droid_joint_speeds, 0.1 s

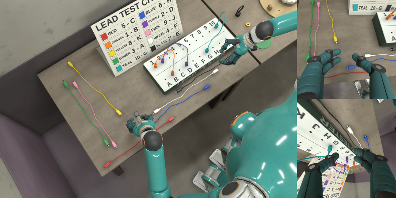R joints 65 105 -65 136 84 -38 -79, 397 -277 139, 37 34 -87, -67 74 0, 36, tips 0 -27 146, 12 26 147, -12 26 147. L joints 37 35 -6 124 40 -96 106, 507 201 126, 54 -25 -80, -39 -92 2, 27, tips 0 23 146, 12 -22 146, -12 -22 146. Torso joints 455. Base. Camera 267 413 1351, 21 -24 -95, -77 -63 0

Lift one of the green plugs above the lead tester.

[-0.01, -0.02, -0.01, -0.01, -0.01, 0.00, 0.00, 0.71, 0.000, 0.000, 0.000, 0.000, 0.000, 0.000, 0.000, 0.000, 0.000, 0.39, 0.24, -0.04, -0.72, 0.30, -0.39, -0.11, 0.78, 0.000, 0.000, 0.000, 0.000, 0.000, 0.000, 0.000, 0.000, 0.000, 0.003, 0.000, 0.000, 0.00]
